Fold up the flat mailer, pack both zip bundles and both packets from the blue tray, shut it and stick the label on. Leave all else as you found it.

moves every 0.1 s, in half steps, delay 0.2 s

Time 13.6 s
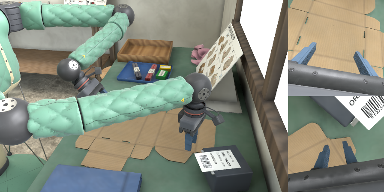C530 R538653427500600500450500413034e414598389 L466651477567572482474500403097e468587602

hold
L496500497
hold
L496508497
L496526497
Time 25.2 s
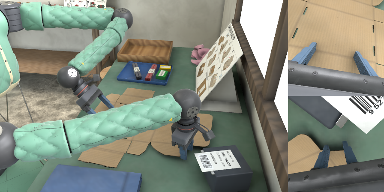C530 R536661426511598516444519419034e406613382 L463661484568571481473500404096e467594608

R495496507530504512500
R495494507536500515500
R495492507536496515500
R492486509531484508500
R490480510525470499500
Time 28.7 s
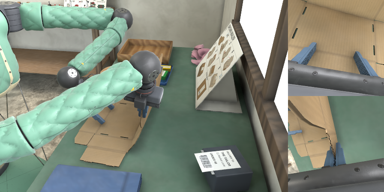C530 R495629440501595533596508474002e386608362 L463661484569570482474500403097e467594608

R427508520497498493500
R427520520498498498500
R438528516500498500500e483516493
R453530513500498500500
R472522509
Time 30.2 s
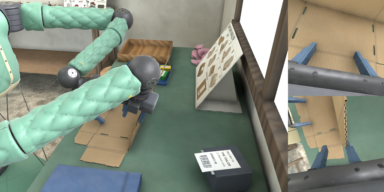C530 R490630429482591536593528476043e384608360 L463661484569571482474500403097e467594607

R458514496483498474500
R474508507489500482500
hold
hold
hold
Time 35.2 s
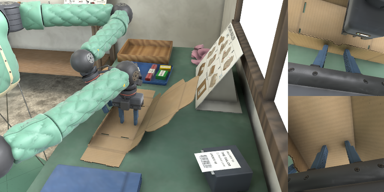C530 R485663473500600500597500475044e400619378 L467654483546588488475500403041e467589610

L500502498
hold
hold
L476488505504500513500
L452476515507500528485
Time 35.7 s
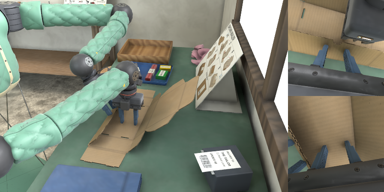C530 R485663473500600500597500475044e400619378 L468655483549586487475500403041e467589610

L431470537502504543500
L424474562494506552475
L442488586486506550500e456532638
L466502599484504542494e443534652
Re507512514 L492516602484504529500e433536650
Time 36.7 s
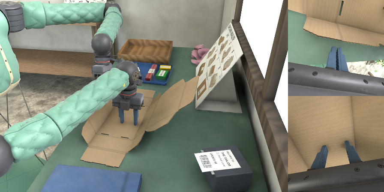C530 R485663473500600500597500475044e400618377 L456656523495595469476469408000e445596661

L503506525
L500502508
hold
hold
L521500496500502500500
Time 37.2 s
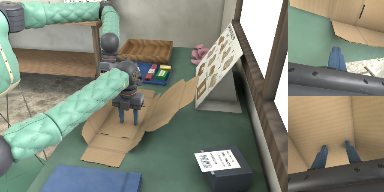C530 R485663473500600500597500475044e400618377 L457657529492594467477466409000e438597670

L548498493500504500500
L572490486
L578480475
L569478453e542496443
L555480431
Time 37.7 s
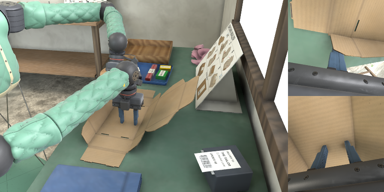C530 R485663473500600500597500475044e400618377 L470656526491594467475466409000e442597665

L527486414
L502496411
L475508422
L457516438
L450520455
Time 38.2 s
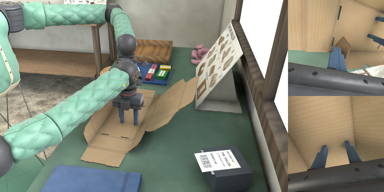C530 R485663473500600500597500475044e400618377 L476654507491594467475466409000e453597647

L455518469e509518477
L473512482e505510487
L491502496
L516492511
L538482526
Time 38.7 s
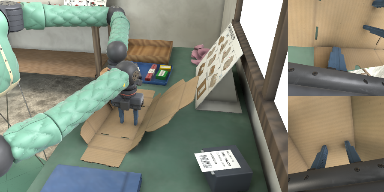C530 R485663473500600500597500475044e400618377 L467657500491594467475466409000e456599642

L553476549
L560476567500500498500
L571486573500500490500
L583498566500500478500e475496542
L598508550501498465500e482500529
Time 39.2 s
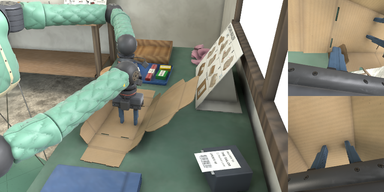C530 R485663473500600500597500475044e400618377 L481652513493594467474466410000e451596652

L607512534500498459500e491504513
L614516523501498455500
L615514517498498457500
L612508502497498465500
L607506487495500475500e519518467
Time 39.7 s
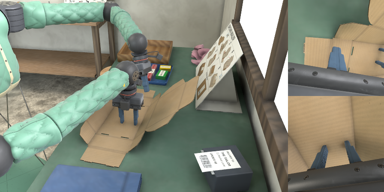C530 R485663473500600500597500475044e400618377 L509655522525591466466476409000e448596657

L579508463488504487500
L545508448480510498500
L499506455478510508500
L461496472485508513500
L431480496499502516500
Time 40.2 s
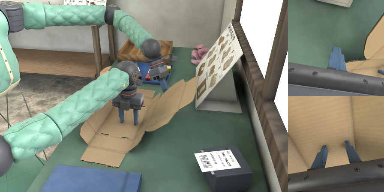C530 R485663473500600500597500475044e400618377 L525658515530584454460468414000e450600652

L417470506511498518500e499484506
L411476488515498519500e511480486
L417482457511498516500
L432488431508498512500
L449500418504500509500
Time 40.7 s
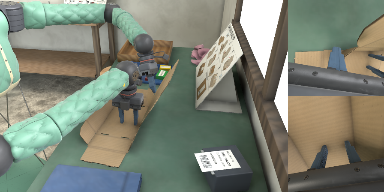C530 R485663473500600500597500475044e400618377 L507652512518589459465467413000e451596652

L474514417
L495526424502500502500e533522427
L508530438
L512528451
L507518475
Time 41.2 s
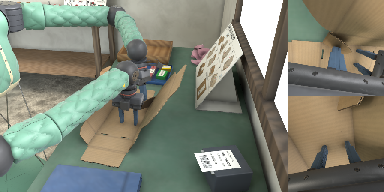C530 R485663473500600500597500475044e400618377 L502655494515591461466468412000e459598636

L504506493
hold
hold
hold
L491486516
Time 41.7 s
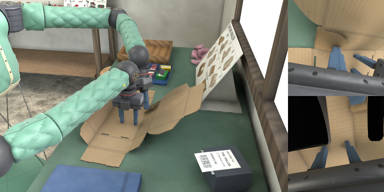C530 R485663473500600500597500475044e400618377 L503658491515591461466467412000e460599633

R494520499500502500497 L484470538
R492496500500506500500 L493458566
R490466500500512500488 L502452580502504500510e471486564
R490424500500522498500 L510444571507520495500e478476549
R484392497502530498490 L504436550515540489523e492468521
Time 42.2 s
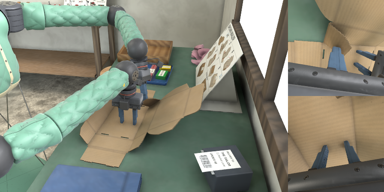C530 R484662473500600500596500471032e400617377 L502651502514591461466468412000e455596644

R459404480506544501500 L497436524519556485500e505470493
R435426458510558502491 L492438509524562484509e512468480
R415458446514568503500 L485452493524564484500
R408476441516572503494 L479470482523566488504
R406484440515572505500e420516439 L474490468522566492500
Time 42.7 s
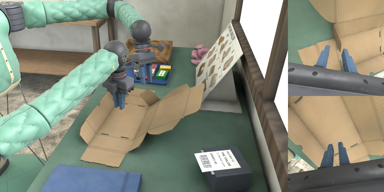C530 R470640466501600507571504430005e392612367 L501635509509595472423489438036e455585644

R405490442515574505495 L468508455523568496504
R409498447519574506500 L464518448525568497500
R411510456521572508500 L464520446525566497504
R415524465524570511500 L466520446523566496500e530494412
R424536474524566511500 L467524449521564498500
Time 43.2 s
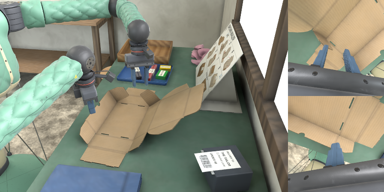C530 R449639454505598520520518404000e365615350 L494637499501599487401499486044e462582628

R436558481522558511500 L473546452516552499500
R452574486518546510500e430530482 L478568457513536498500
R475576493511526506500 L487584465506518499500
R493560496 L493582472502508498503
R500536500 L494576478
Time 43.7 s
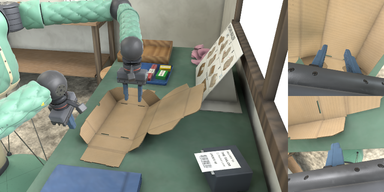C530 R436653449509594533476534409000e342621342 L489650487500600500403500525044e467584611

L493562482500502500500e504542472
L494546489e502534478
L495534495e501530486
L496526499e500530490
L496528497500500500500e500526490
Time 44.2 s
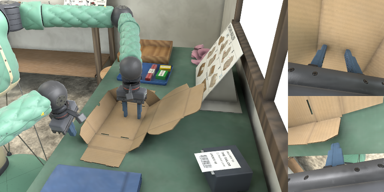C530 R435658450509594533475534409000e341622342 L488663484500600500404500527047e468591607

hold
hold
hold
R498500498
R498500498
R499500496
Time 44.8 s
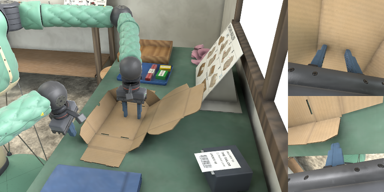C530 R436658449509594533475534409000e341622342 L488663484500600501404500527047e468591606

hold
R498500498
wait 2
R520496492
R542490484
R566480478502502500500
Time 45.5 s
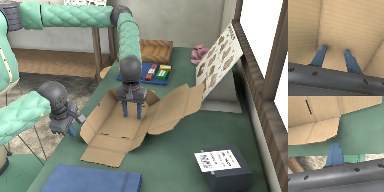C530 R437658449509594533475534409000e342622342 L488663484500600501404500527047e468591606

R575474482
R583472502
R577478532
R559488561
R540498575
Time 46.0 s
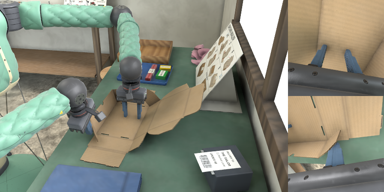C530 R456653448509594534474535410000e356623348 L488663484500600501404500527047e468591606

R515512578
R496520569500500498500
R483524556e537522528 L496526497
R481522543
R487514524
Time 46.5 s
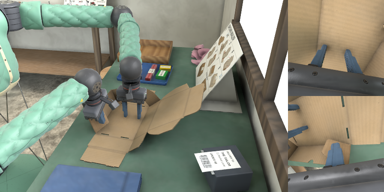C530 R460655466509594533475534410000e369628356 L488663484500600501404500527047e468591606

R495504505
R504490478
R513478454
R515470427
R515470405498500498500
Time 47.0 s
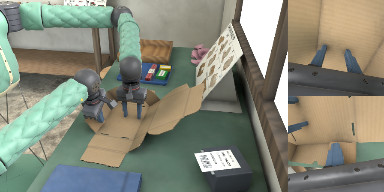C530 R460655465509594533475535410000e369628356 L488663484500600500404500527047e468591606

R527484397494500491500
R542500400489502482500
R565512409485502473500
R580518416480502465500e498496498
R592520418479502461500
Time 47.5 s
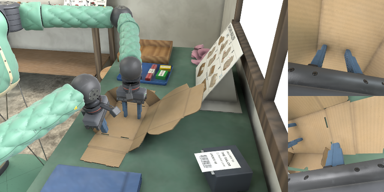C530 R469652441520594527478531408000e359623349 L488663484500600500404500527047e468591606

R593518423481502464500
R597514436486502469500
R601510453491502474500
R589510483502496480500
R571512510515492487500
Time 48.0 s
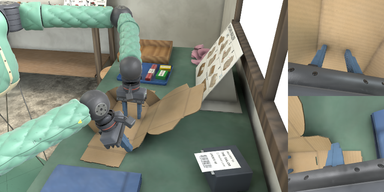C530 R493656424546588514484523404000e360624349 L488663484500600500404500527047e468591607

R533510531522490494500e531526527
R492500541522490502500
R448484534512496511500
R423470527502502519500
R423470548497504524500
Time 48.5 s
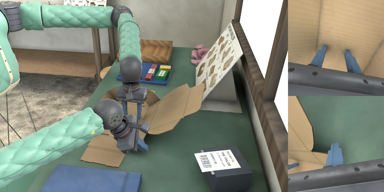C530 R499656430547584528491537407000e362627352 L488663484500600500404500527047e468591606

R443482572498502522500
R476486591499500516500e571502541
R497496595500500512500e582508551
R520514586e578520557
R529528567e568526557
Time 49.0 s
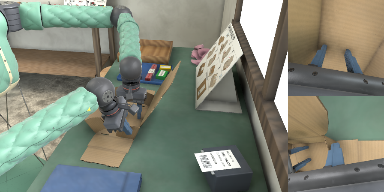C530 R488651447534590526484533407000e371624355 L488663484500600500404500527047e468591607

R533534549e555526550
R529532530
R515522515
hold
hold
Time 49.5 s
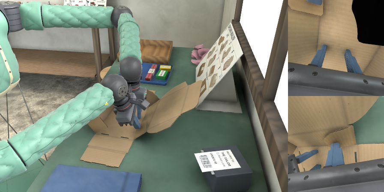C530 R495658459533591526483533407000e380628364 L488663484500600500404500527047e468591606

hold
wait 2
R500500500
R502500500
hold
hold
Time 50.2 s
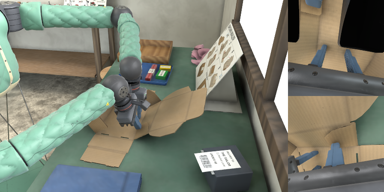C530 R495658459533591526483533407000e380628364 L488663484500600500404500527047e468591606

hold
R485486485
R472470468
R465456442
R464456425500500502500
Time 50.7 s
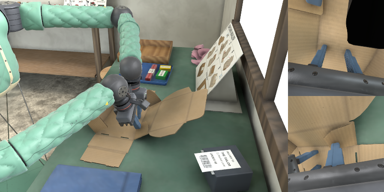C530 R493655456533591526483533407000e378627361 L488663484500600500404500527047e468591606

R454466413496502507500
R439484416493502517500e469472471 L496524499500500500504
R420500421487502526500e471472474 L496506501
R410512429482504531500e476476479 L496484501500500500512
R416534440473504535500e501484496 L493448505
